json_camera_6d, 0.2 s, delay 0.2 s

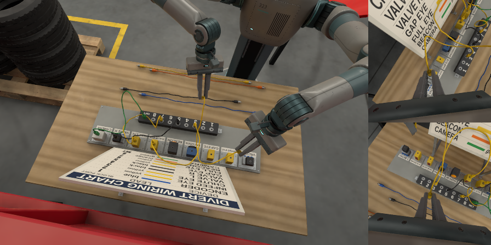R 77 -112 833, 2 68 73, -99 11 -7, 13. L 209 103 741, -30 52 80, -47 -81 36, 13. Base. Camera 1773, 2 -40 -92
{"right": {"position": [0.077, -0.112, 0.833], "rotation": [0.128, 0.725, -0.676, -0.992, 0.108, -0.071], "gripper": 0.013}, "left": {"position": [0.209, 0.103, 0.741], "rotation": [-0.834, 0.267, -0.483, -0.465, -0.811, 0.355], "gripper": 0.013}, "base": [0.000, 0.000, 0.000]}

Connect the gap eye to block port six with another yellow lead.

{"right": {"position": [-0.033, -0.063, 0.861], "rotation": [0.144, 0.459, -0.877, -0.986, 0.141, -0.088], "gripper": 0.000}, "left": {"position": [0.142, 0.099, 0.781], "rotation": [-0.533, 0.259, -0.806, -0.719, -0.641, 0.269], "gripper": 0.000}, "base": [0.000, 0.000, 0.000]}
